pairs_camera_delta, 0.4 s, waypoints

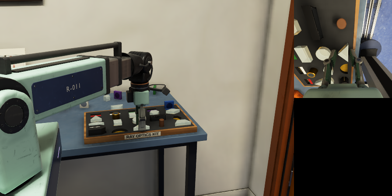R -23 94 1025, 2 95 33, 20 32 -93, 39. Base. Camera 462, -2 -94 -33

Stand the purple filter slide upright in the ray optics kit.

position x=-8 y=-61 z=+5 rotation rx=+0.1 ry=+2.4 rz=+0.8 | base forward=+0 left=+0 turn_left=+0.0
